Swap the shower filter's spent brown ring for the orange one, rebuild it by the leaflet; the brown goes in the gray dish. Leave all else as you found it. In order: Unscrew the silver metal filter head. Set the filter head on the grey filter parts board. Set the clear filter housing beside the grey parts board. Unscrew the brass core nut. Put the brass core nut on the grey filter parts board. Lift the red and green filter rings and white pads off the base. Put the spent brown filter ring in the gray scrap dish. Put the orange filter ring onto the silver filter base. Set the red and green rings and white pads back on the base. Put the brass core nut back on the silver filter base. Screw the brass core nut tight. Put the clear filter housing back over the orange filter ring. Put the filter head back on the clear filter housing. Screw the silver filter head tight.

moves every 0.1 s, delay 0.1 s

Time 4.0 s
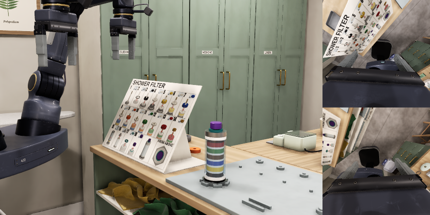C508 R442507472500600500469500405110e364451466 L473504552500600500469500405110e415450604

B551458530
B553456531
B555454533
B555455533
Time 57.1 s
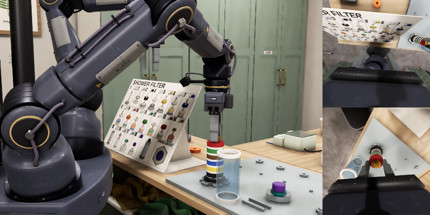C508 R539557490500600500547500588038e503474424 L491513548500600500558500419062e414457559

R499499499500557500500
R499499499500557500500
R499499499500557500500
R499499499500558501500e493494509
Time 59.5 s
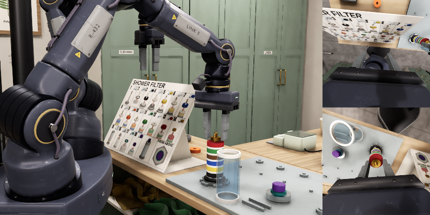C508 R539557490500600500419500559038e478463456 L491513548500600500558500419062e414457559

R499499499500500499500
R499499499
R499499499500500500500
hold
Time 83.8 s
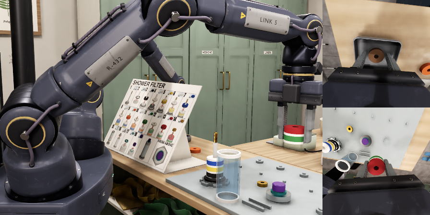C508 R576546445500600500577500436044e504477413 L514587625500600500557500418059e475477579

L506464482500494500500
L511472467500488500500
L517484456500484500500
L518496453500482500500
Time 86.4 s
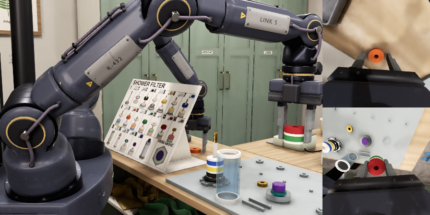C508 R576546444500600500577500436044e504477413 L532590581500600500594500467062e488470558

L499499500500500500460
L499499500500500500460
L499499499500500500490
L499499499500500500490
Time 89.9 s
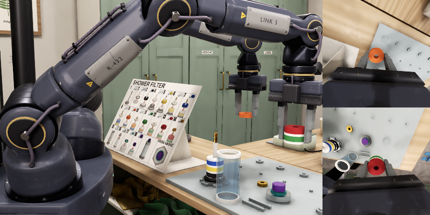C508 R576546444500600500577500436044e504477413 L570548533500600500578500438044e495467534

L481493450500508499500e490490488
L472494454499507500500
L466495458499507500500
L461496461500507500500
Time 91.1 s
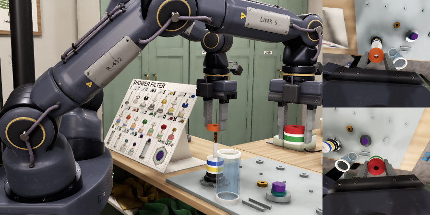C508 R576546444500600500577500436044e504477413 L538550490500600500558500418044e478455525

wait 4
L499500501
hold
L499499501
L499499501
hold
hold
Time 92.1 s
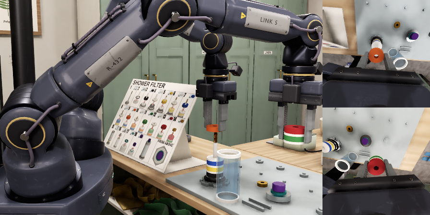C508 R576546444500600500577500436044e504477413 L538550490500600500558500419044e478455525

L500500500
L501502500
L500507500
L499512500
L499521500
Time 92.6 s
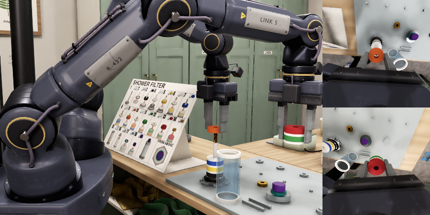C508 R576546444500600500577500436044e504477413 L539552490500600500558500418044e479456525

L499528500
L499530500
L499528500
L499521500
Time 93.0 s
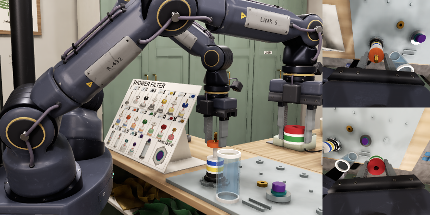C508 R576546444500600500577500436044e504477413 L539564490500600500558500419044e485459522

L499513500
L499506501
hold
hold
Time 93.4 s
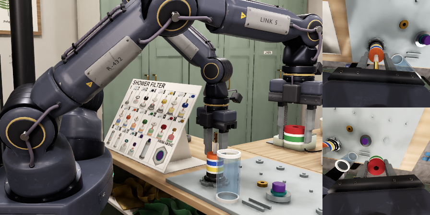C508 R576546444500600500577500436044e504477413 L539569490500600500558500418044e486460521

hold
L499500501500500500515
hold
hold
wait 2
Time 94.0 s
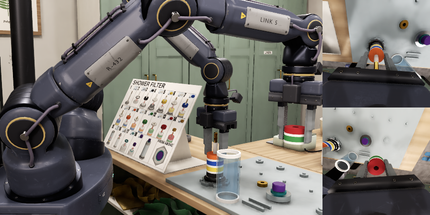C508 R576546444500600500577500436044e504477413 L539569490500600500558500418059e486460521

hold
hold
hold
L499484500
L499468500
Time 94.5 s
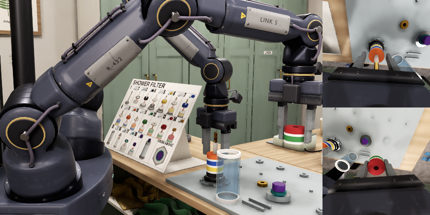C508 R576546444500600500577501436044e504477413 L539567490500600500558500419059e485460522

L498455501
L496451503
L490452511
L483457520
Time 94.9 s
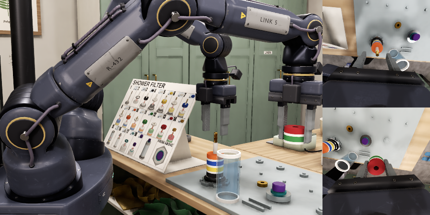C508 R576546444500600500577501436044e504477413 L537547492501600500558500419059e475454527

L475466529
R497499502 L471475534
R489499512e497496499 L469479538
R479498525e493491502 L469480538
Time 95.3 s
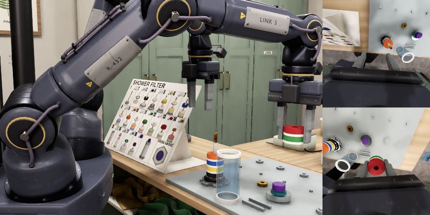C508 R574546446499600500577501436044e504476413 L526535506501600500558499418059e459449539

R472498535 L469480538
R468498540 L469480538
R465498542 L468480538
R465498542 L468480538
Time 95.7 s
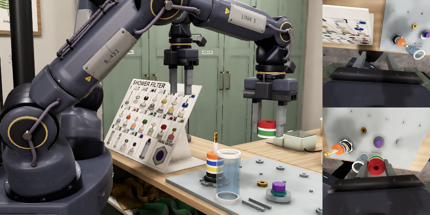C508 R561546462500600500577500436044e499471417 L513527522501600500558499418059e441450551

R466499542 L469480538
R466498542 L469480537
R465498542 L469479538
R467500539 L469480536
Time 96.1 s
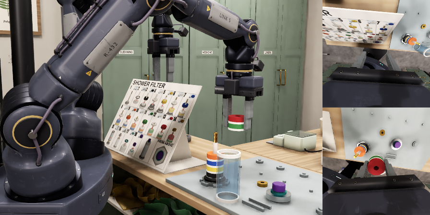C508 R547546480500600500577500436044e495467424 L499518538501600500558499418059e424455559

R474507530 L474483531
R482513521 L480486524
R490510510 L489492513
hold
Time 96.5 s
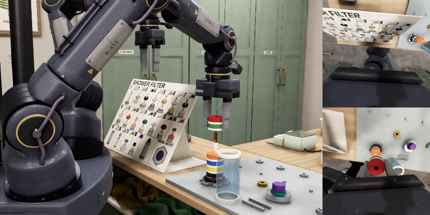C508 R538550490500600500577500436044e494467430 L491513549501600500558499418059e414459562

L498499498
hold
hold
hold
hold
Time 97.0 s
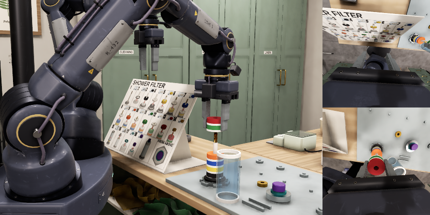C508 R538550490500600500577500436044e494467430 L491513548500600500558500418059e414459562

hold
L499499498
R499499498
L499499498
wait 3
R500500499
R501501499
R501505499
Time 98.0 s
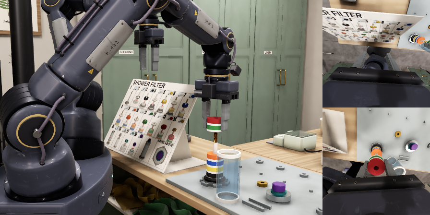C508 R539550490500600500577500436044e495467430 L491513548500600500558500418059e414459562

R499511499
R498518499
R499523499500500499500
R499525499
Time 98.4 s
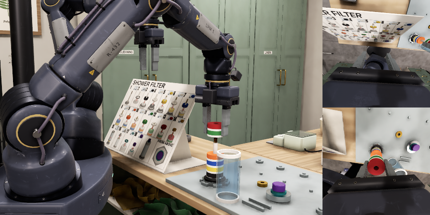C508 R539556490500600500577500436044e497469431 L491513548500600500558500418059e414459562

R499523499
R499518499
R499511499
R499505499
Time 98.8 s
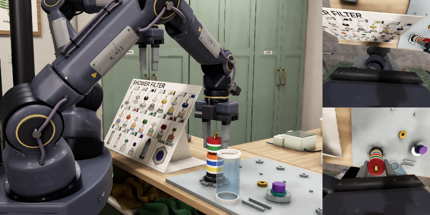C508 R539565490500600500577500436044e499471432 L491513548500600500558500418059e414459562

hold
hold
R499500499500500500515
hold
hold
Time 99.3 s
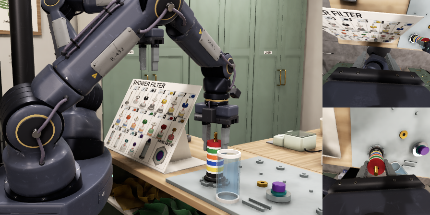C508 R539566490500600500577500436044e499471432 L491513548500600500558500418059e414459562

hold
hold
R499499499
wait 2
R499484499500499500500
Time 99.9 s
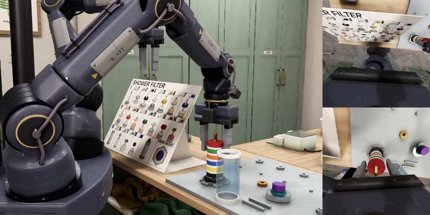C508 R539566490500600500577500436059e499471432 L491513548500600500558500418059e414459562

R501468499500496500500
R509460498500488500500
R519463495500480500484
R534479493500476500500e515515496
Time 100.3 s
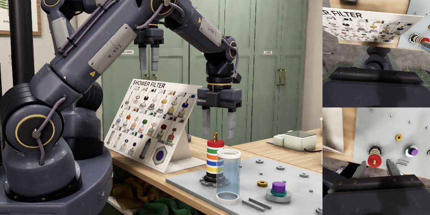C508 R543551489500600500586500450059e497469430 L491513548500600500558500418059e414459562

R545497491500475500500
R550510490500475500500
R548517491500476499500
R536528494500476499500
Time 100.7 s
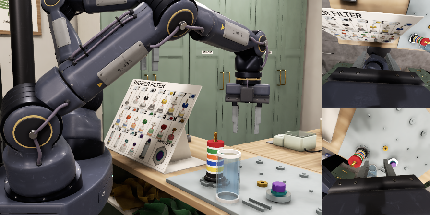C508 R563554486500600500599500484043e508482432 L491513548500600500558500418059e414459562

R525540495500476499500
R514548497500475499500
R505549498500476499500
R500543499500480499500
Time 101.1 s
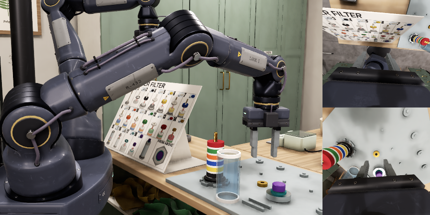C508 R571572485500600500598501519043e515494434 L491513548500600500558500418059e414459562

R499536499500484499500
R499518500501491499500
R499506499
hold
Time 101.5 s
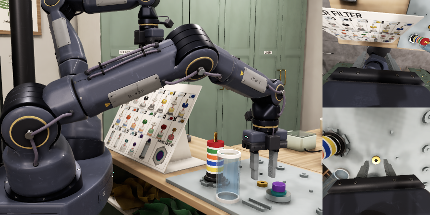C508 R571582485500600500594500534043e517499433 L491513548500600500558500418059e414459562

R499499499500500500500
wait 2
R498505500
R497510500
R498512500
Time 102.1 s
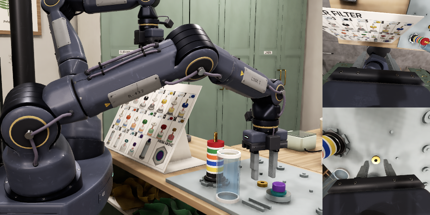C508 R571584485500600500594500535043e517500433 L491513548500600500558500418059e414459562

R499509499
R499504499
hold
hold
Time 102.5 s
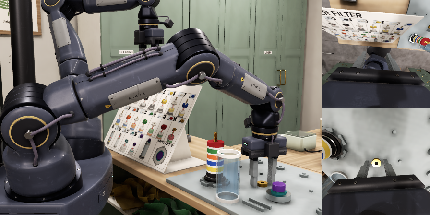C508 R570587485500600500594500534043e517501434 L491513548500600500558500418059e414459562

R499499499500500500460
R499499499500500500460
R499499499500500500460
hold
R499499499500500500466
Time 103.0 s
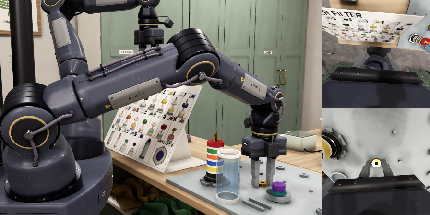C508 R570587485500600500594500534027e517501434 L491513548500600500558500418059e414459562

hold
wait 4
R499486499
R499474499
R499468500
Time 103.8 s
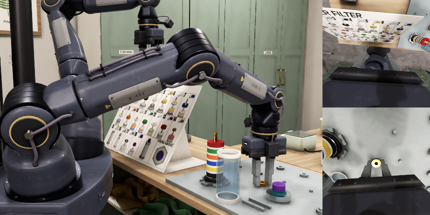C508 R570583485500600500594500534026e516498433 L491513548500600500558500418059e414459562

R499473499
R499482499
hold
hold
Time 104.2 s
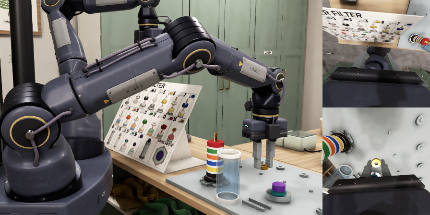C508 R570574485500600500594500534026e515495433 L491513548500600500558500418059e414459562

hold
R499484499
R499468499500497500500e496491497
R498458500500483500500
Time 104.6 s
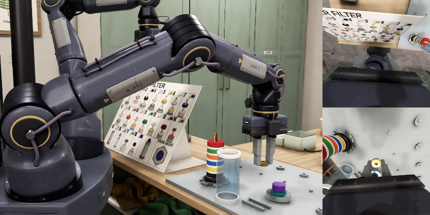C508 R570568485500600500593500536026e514493433 L491513548500600500558500418059e414459562

R496459499500467500500
R490461501500455500500
R483464502500449500500
R475471503500447500500
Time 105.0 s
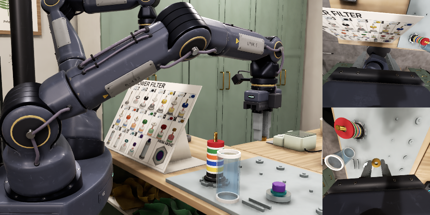C508 R567552486500600500557500582026e511487430 L491513548500600500558500418059e414459562

R468478504501446500500
R464487504500448500500
R461492505500447500500e494492483
R460496505500447500500
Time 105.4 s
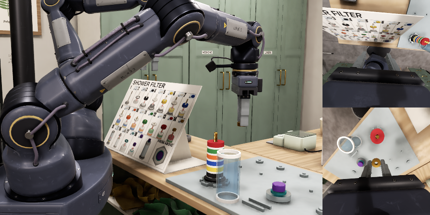C508 R552545488501600500481500598026e508481423 L491513548500600500558500419059e414459562

R462499505500449500500
R469507504500452501500
R479515502500458501500
R489513501500475501500
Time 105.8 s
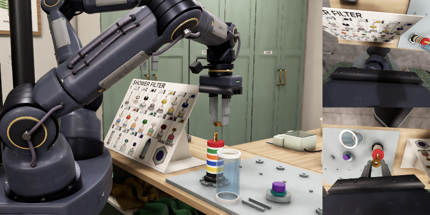C508 R539549490500600500422500563026e507481419 L491513548500600500558500418059e414459562

hold
hold
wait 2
R499500499
R499501499
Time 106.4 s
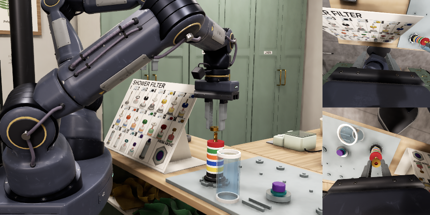C508 R539550490500600500418500557026e508481419 L491513548500600500558500418059e414459562

R499504499
R499508499
R499510499
R499511499
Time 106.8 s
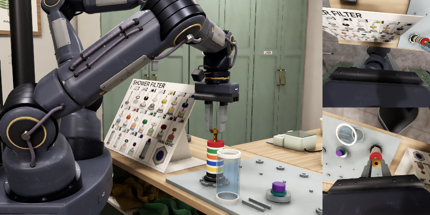C508 R539552490500600500418500557026e509482419 L491513548500600500558500418059e414459562

R499510499
R499508499
R499504499
hold
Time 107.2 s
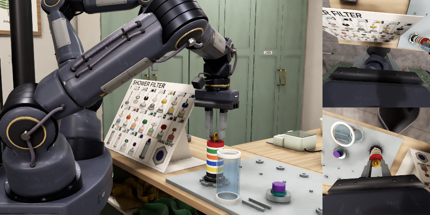C508 R539556490500600500418500557026e509484419 L491513548500600500558500418059e414459562

hold
R498501499500524500500
R498501499500549500500e495492503
R498501499500559500500
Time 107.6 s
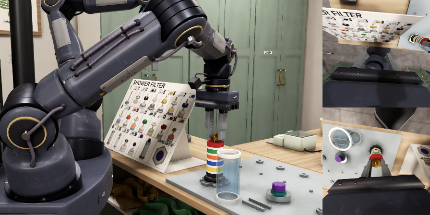C508 R539556490500600500442500582026e508482420 L491513548500600500558500418059e414459562

R498501499500560500500
R498501499500562500500
R498501499500562500500
R498501499500562500500
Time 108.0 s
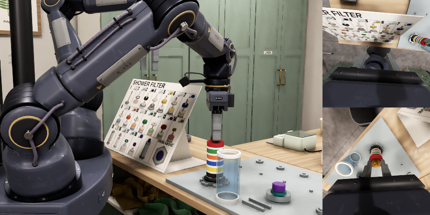C508 R539556490500600500527500596026e504476423 L491513548500600500558500418059e414459562

R498501499500560500500
R498501499500560501500e493492508
R498501499500560501500
R498501499500559500500
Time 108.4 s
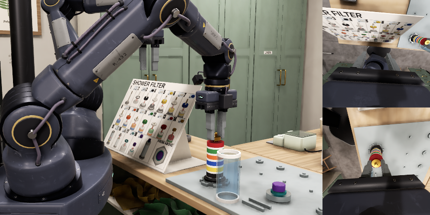C508 R539556490500600500591500541026e500472426 L491513548500600500558500418059e414459562

R498501499500560500500
R499501499500559501500
R499500499500560501500
R499500499500560500500
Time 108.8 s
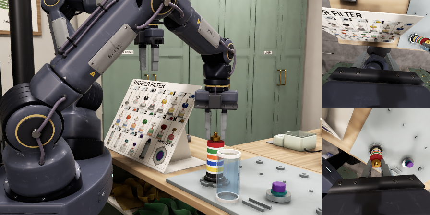C508 R539556490500600500590500456026e496468431 L491513548500600500558500418059e414459562

R499500499500560500500
R499500499500559500500
R499500499500558500500
R499500499501560500500
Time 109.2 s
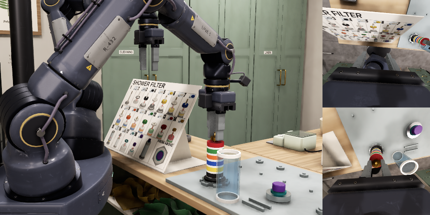C508 R539556490500600500523500403026e491465437 L491513548500600500558500418059e414459562

R499500499501558500500
R499500499500560500500
R499500499500560500500
R499499499500558500500e492498512
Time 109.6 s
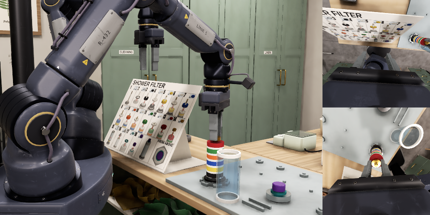C508 R539557490500600500440500420026e486463443 L491513548500600500558500418059e414459562

R499499499500558500500
R499499499501559500500
R499499499500559500500
R499499499500558500500
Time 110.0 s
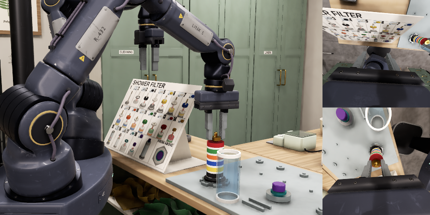C508 R539557490500600500400500493026e482462449 L491513548500600500558500418059e414459562

R499499499500559500500
R499499499500559500500
R499499499500555500514e486503523
R499499499500536500512
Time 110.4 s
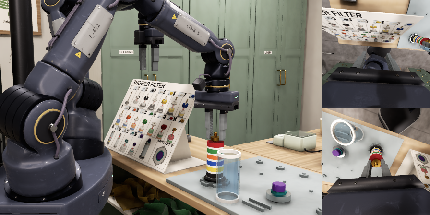C508 R539557490500600500429500570026e477463457 L491513548500600500558500418059e414459562

hold
R499499498
R499499498500496500500
R499499499500476500500
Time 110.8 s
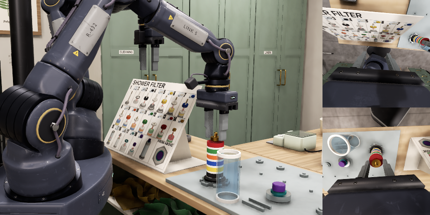C508 R539556490500600500436500577038e476463459 L491513548500600500558500418059e414459562

R499500499500454500500
R499500499500443500500
R499499499500441500500
R499499499501441499500
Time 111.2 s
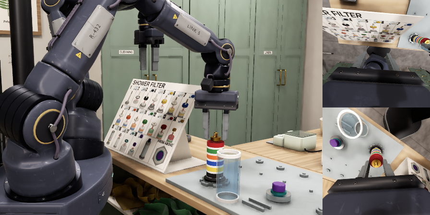C508 R539557490500600500401500512038e480462452 L491513548500600500558500418059e414459562

R498499499501440500500
R498499499500441500500
R499499499500440500500
R499499499500440500500
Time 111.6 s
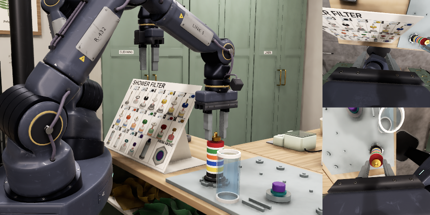C508 R539557490500600500429500430038e485463445 L491513548500600500558500418059e414459562

R499499498500442499500
R499499499500441499500
R499499499500440500500
R499500499500440500500
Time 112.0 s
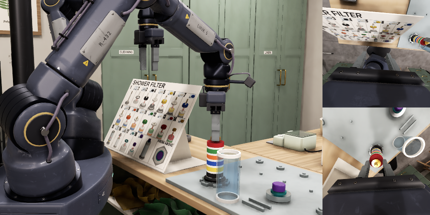C508 R539556490500600500508500400038e489464439 L491513548500600500558500418059e414459562

R499500499500441500500
R498500499500441500500
R499499499500440500500
R499499499500441500500
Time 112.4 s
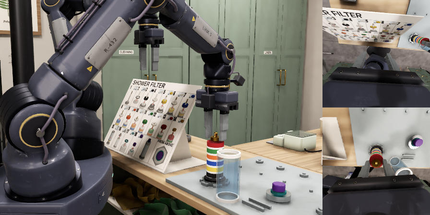C508 R539556490500600500582500443038e494467433 L491513548500600500558500418059e414459562

R499499499500442499500
R498500499500441499500
R498500499500441500500
R499500499500441500500
